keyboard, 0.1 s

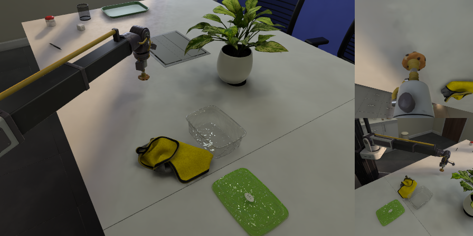R -149 627 990, 0 100 0, 97 0 -24, 0. Camera 726, 0 66 75, 100 0 0

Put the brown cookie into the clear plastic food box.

> d11 r3 s12
